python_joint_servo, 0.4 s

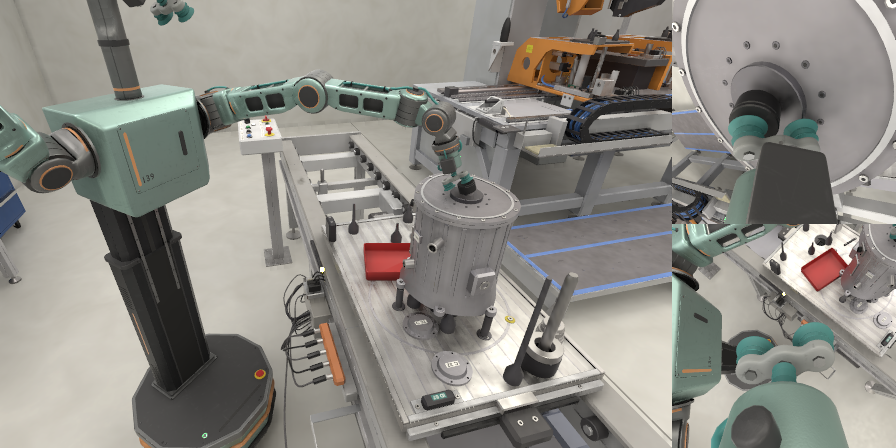R joints 152 32 88 86 65 -68 84, 380 -78 809, 0 67 -75, 98 13 11, 40. L joints 109 8 -9 31 -10 -55 -81, 809 362 407, 38 6 -92, -91 -15 -38, 40. Torso joints 839. Camera 994 -561 830, -45 73 -51, 86 52 -1
right.servo_j([2.649, 0.566, 1.528, 1.500, 1.143, -1.188, 1.471])
right.gripper.move(0.040)
left.servo_j([1.894, 0.142, -0.150, 0.536, -0.174, -0.959, -1.413])
left.gripper.move(0.040)
torso.move(0.839)

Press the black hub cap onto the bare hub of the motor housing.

right.servo_j([2.651, 0.558, 1.518, 1.487, 1.142, -1.194, 1.462])
left.servo_j([1.891, 0.137, -0.157, 0.541, -0.168, -0.944, -1.405])
torso.move(0.838)
